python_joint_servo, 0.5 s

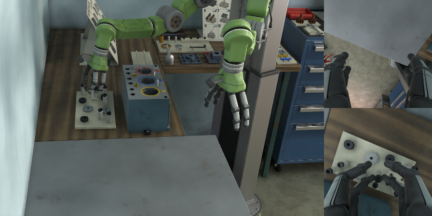R joints -3 -9 56 50 149 99 -117, 574 -173 96, 26 0 -97, 0 -100 0, 26, tips 18 -21 146, 18 21 146, -18 15 147, -18 -14 147. L joints 40 -8 92 32 66 -155 116, 417 480 292, 0 0 -100, 0 -100 0, 126, tips 18 74 147, 18 -74 147, -18 -74 147, -18 74 147. Torso joints 847. Base. Camera 1255 1391 1017, -47 -72 -51, -85 52 6
right.servo_j([-0.060, -0.159, 0.977, 0.876, 2.595, 1.721, -2.036])
right.gripper.move(0.026)
right.move_thumb(0.018, -0.021, 0.146)
right.move_index(0.018, 0.021, 0.146)
right.move_middle(-0.018, 0.015, 0.147)
right.move_ring(-0.018, -0.014, 0.147)
left.servo_j([0.700, -0.145, 1.609, 0.553, 1.159, -2.711, 2.029])
left.gripper.move(0.126)
left.move_thumb(0.018, 0.074, 0.147)
left.move_index(0.018, -0.074, 0.147)
left.move_middle(-0.018, -0.074, 0.147)
left.move_ring(-0.018, 0.074, 0.147)
torso.move(0.847)
base.move(0.000, 0.000, 0.000)

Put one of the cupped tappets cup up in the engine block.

right.servo_j([-0.278, -0.177, 1.158, 0.906, 2.400, 2.010, -1.974])
right.move_thumb(0.018, -0.020, 0.146)
right.move_middle(-0.018, 0.006, 0.144)
right.move_ring(-0.018, -0.006, 0.145)
